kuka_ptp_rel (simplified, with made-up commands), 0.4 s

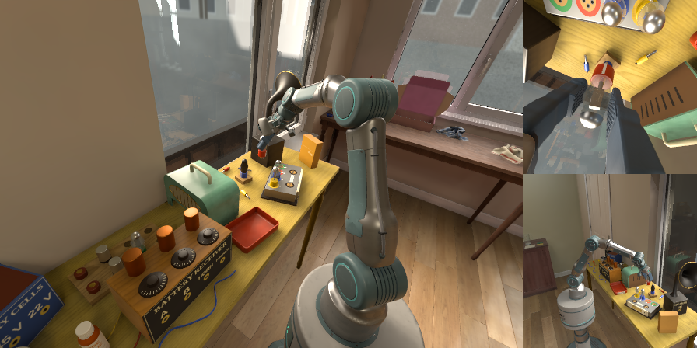R joints 58 25 87 27 54 -66, 448 -491 1172, 45 -3 -89, 9 100 1, 35. Torso joints 224. Base. Camera 227 395 1645, 19 -81 -56, -95 -29 9

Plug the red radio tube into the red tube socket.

PTP_REL {A1 7.51, A2 4.43, A3 -0.30, A4 2.90, A5 0.30, A6 -12.20}
GRIP(0.0)
